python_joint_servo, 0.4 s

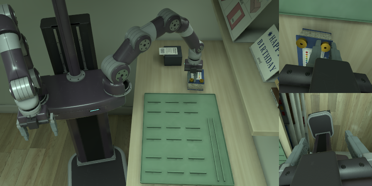R joints -14 -13 25 112 0 56 14, 325 -123 309, 0 0 -100, 0 -100 0, 94. L joints 111 49 15 81 0 35 -130, -110 619 72, 0 0 -100, -32 -95 0, 23. Torso joints 728. Base. Camera 1040 132 1122, -72 12 -69, 18 98 -3
right.servo_j([-0.238, -0.229, 0.435, 1.956, 0.000, 0.980, 0.238])
right.gripper.move(0.094)
left.servo_j([1.944, 0.847, 0.260, 1.417, -0.007, 0.617, -2.265])
left.gripper.move(0.023)
torso.move(0.728)
base.move(0.000, 0.000, 0.000)

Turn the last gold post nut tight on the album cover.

right.servo_j([-0.240, -0.229, 0.435, 1.956, 0.000, 0.981, 0.240])
left.servo_j([1.944, 0.853, 0.262, 1.414, -0.002, 0.616, -2.293])
left.gripper.move(0.038)
